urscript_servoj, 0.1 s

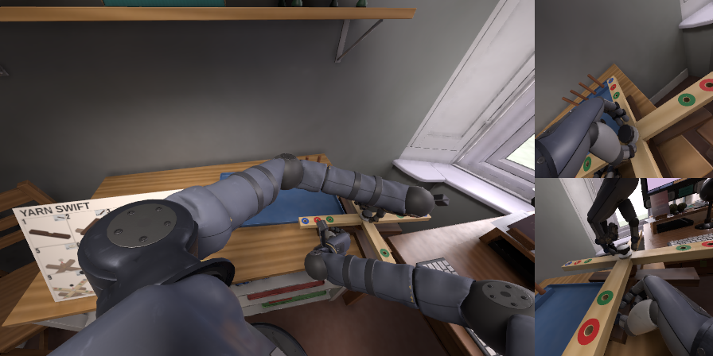R joints 75 -12 -130 83 -164 81 13, 522 147 34, 55 58 -60, 74 -68 1, 1, tips 19 34 124, 17 56 124, 6 44 73, -10 41 65, -21 39 58. L joints 73 13 -85 76 39 -101 110, 619 78 114, 1 -1 -100, -65 -76 0, 40, tips 15 -19 124, 24 -74 125, 7 -74 125, -10 -41 66, -22 -39 60. Torso joints 702. Base. Head 46 44. Camera 104 58 638, 50 52 -69, 72 -69 0
servoj([1.3153, -0.2074, -2.2733, 1.4502, -2.8640, 1.4118, 0.2280]) # right
rq_move(252) # right
set_thumb([0.019, 0.034, 0.124]) # right
set_index([0.017, 0.056, 0.124]) # right
set_middle([0.006, 0.044, 0.073]) # right
set_ring([-0.010, 0.041, 0.065]) # right
set_little([-0.021, 0.039, 0.058]) # right
servoj([1.2700, 0.2190, -1.4789, 1.3262, 0.6763, -1.7574, 1.9249]) # left
rq_move(148) # left
set_thumb([0.015, -0.019, 0.124]) # left
set_index([0.024, -0.074, 0.125]) # left
set_middle([0.007, -0.074, 0.125]) # left
set_ring([-0.010, -0.041, 0.066]) # left
set_little([-0.022, -0.039, 0.060]) # left
set_torso([0.702])
set_base([0.000, 0.000, 0.0000])
set_head([0.8027, 0.7633])

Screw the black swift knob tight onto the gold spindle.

servoj([1.3004, -0.2113, -2.2798, 1.4288, -2.8531, 1.3885, 0.2189]) # right
rq_move(240) # right
set_thumb([0.015, 0.032, 0.124]) # right
set_index([0.015, 0.061, 0.125]) # right
servoj([1.2649, 0.0483, -1.4094, 1.0119, 0.7345, -1.9396, 2.2049]) # left
rq_move(186) # left
set_thumb([0.015, -0.030, 0.124]) # left
set_index([0.024, -0.069, 0.125]) # left
set_middle([0.007, -0.069, 0.125]) # left
set_little([-0.022, -0.040, 0.059]) # left
set_base([0.000, 0.000, -0.0001])
